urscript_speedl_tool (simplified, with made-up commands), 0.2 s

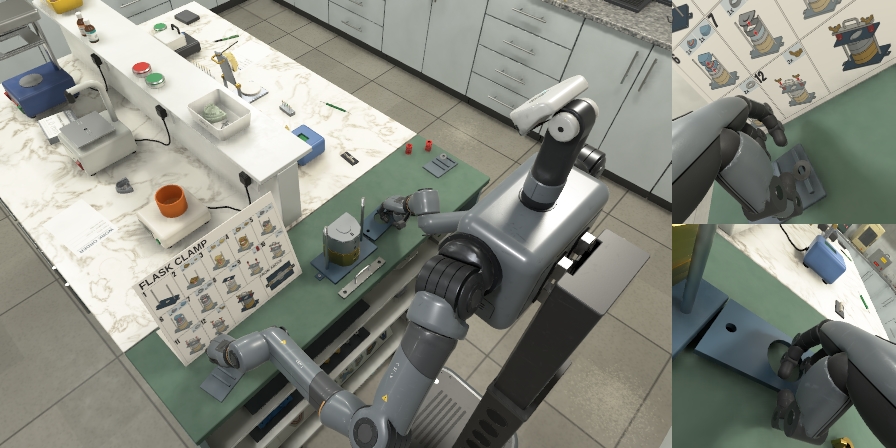R 176 1274 1042, -1 100 3, -62 -3 78, 4, tips 16 32 107, 25 59 110, 6 45 63, -13 42 57. L -273 1236 556, 0 100 0, 83 0 -56, 17, tips 17 -23 107, 26 -70 109, 6 -44 75, -13 -40 67. Base. Camera 2180, 0 78 63, 100 0 0

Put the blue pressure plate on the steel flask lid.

right: speedl(in_tool([0.002, 0.001, -0.006, 0.00, 0.00, 0.00]), a=5)
right: rq_move(223)
right: set_thumb([0.005, -0.016, -0.003])
right: set_index([0.005, 0.027, -0.007])
right: set_middle([0.000, -0.010, 0.035])
right: set_ring([0.000, -0.010, 0.030])
left: speedl(in_tool([0.000, 0.000, 0.000, 0.00, 0.00, 0.00]), a=5)
left: rq_move(209)
left: set_thumb([0.000, 0.000, 0.000])
left: set_index([0.000, 0.000, 0.000])
left: set_middle([0.000, 0.000, 0.000])
left: set_ring([0.000, 0.000, 0.000])
set_base([0.000, 0.000, 0.00])
